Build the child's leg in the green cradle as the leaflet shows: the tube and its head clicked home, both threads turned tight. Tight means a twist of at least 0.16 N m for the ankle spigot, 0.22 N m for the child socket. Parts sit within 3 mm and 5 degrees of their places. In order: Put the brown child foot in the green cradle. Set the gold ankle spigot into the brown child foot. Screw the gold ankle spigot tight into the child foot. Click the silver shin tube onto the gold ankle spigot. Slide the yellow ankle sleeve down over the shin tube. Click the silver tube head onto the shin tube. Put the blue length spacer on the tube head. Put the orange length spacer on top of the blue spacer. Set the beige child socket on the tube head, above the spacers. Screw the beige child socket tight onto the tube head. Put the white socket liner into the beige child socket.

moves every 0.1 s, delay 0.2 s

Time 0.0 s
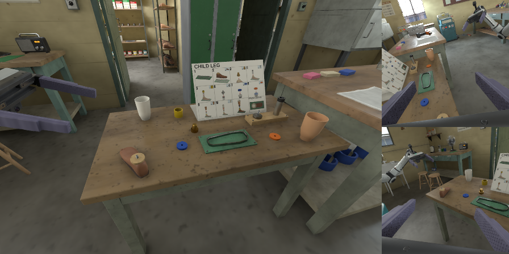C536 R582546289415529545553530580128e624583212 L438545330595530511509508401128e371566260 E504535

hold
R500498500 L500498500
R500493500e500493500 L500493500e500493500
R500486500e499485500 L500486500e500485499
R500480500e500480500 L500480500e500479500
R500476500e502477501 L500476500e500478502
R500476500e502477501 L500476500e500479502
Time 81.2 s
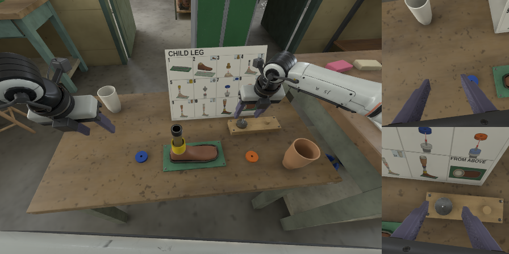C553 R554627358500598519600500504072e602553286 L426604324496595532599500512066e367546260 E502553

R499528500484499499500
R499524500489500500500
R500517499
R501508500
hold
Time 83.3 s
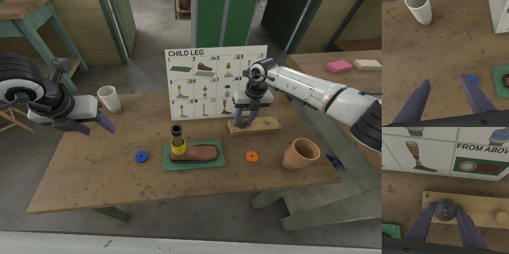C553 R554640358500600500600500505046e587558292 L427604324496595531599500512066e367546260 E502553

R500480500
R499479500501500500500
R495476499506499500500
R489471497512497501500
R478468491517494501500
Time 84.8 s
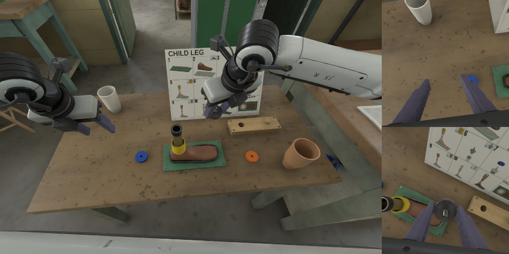C553 R510592332488595529588497547046e590540294 L426604324496595531599500512066e367546260 E502553

R460491470483492491500
R470498478486495492500
R481503486491497495500
R491503493496499498500
hold
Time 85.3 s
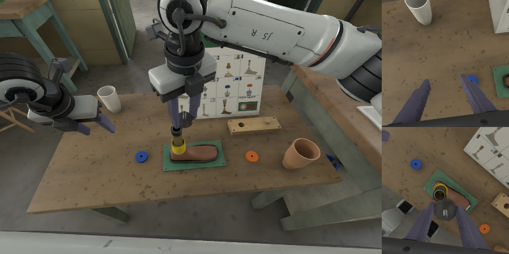C553 R492587318499600502581499559046e564535301 L427605324496595531599500512066e368546260 E502553

hold
hold
R500500500499500500500
R498502503
R494505509
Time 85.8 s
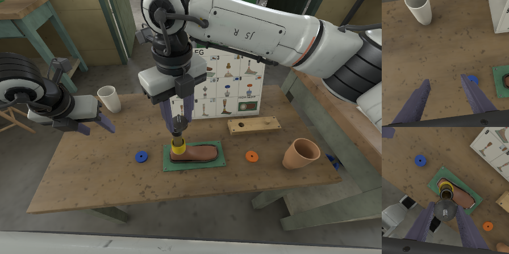C553 R490588317500600500581500559046e562535301 L427604324496595531599500512066e367546260 E502553

R492507511
R494508508
R497508505
R499507502
R499508501500500500500
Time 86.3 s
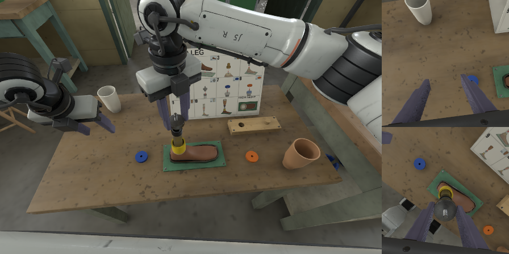C553 R488591321500600499581500559046e559536301 L427604324496595531599500512066e368546260 E502553

R500510500
R500511500
R500510500
R500507500
hold
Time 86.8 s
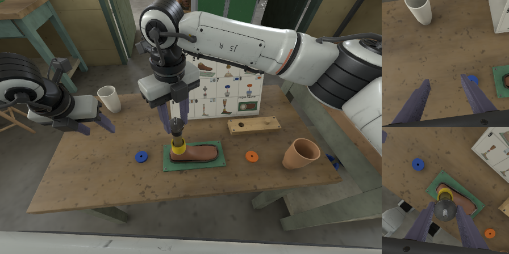C553 R487596322500600499581500559046e559539301 L427604324496595531599500512066e367546260 E502553

hold
R500505500
R500510500
R500514500
R500517500
